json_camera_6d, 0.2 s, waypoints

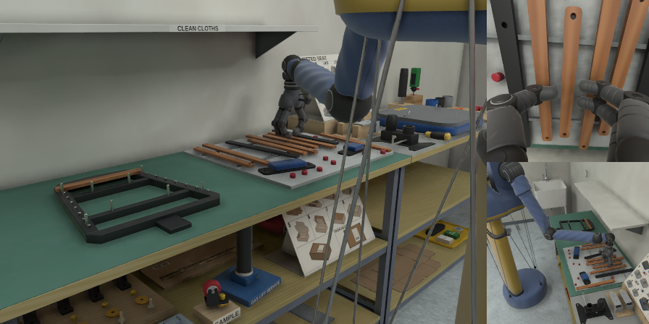R 181 -102 1732, 0 96 27, -73 19 -66, 30, tips 0 -27 159, 15 26 160, -15 26 160. Base. Camera 1199, 0 -96 -28
{"arm": {"position": [0.181, -0.102, 1.732], "rotation": [0.682, 0.198, -0.704, -0.731, 0.190, -0.655], "gripper": 0.030, "thumb": [0.000, -0.027, 0.159], "index": [0.015, 0.026, 0.160], "middle": [-0.015, 0.026, 0.160]}, "base": [0.000, 0.000, 0.000]}

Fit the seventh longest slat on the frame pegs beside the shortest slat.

{"arm": {"position": [0.176, -0.090, 1.741], "rotation": [0.682, 0.205, -0.702, -0.731, 0.191, -0.655], "gripper": 0.030, "thumb": [0.000, -0.028, 0.159], "index": [0.015, 0.026, 0.160], "middle": [-0.015, 0.026, 0.160]}, "base": [0.000, 0.000, 0.000]}
